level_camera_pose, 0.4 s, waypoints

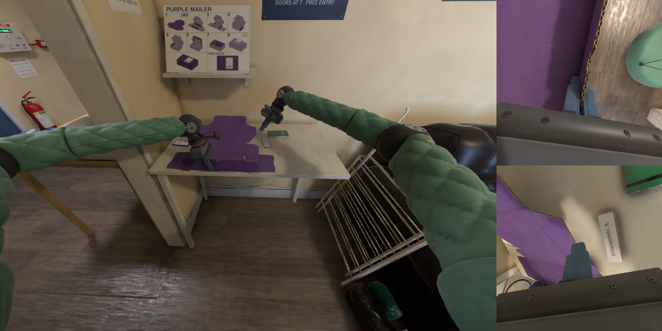R 77 411 856, -50 86 7, 86 50 -1, 0. L -173 476 597, 27 96 -2, -6 0 -100, 3. Base. Camera 502, 0 62 79, 100 0 0
R519603464450586507586550499000 L457619399527596498494500400003 B500500500

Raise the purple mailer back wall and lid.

R515610474445583511583556501000 L457622399528596498494500400000 B500499499
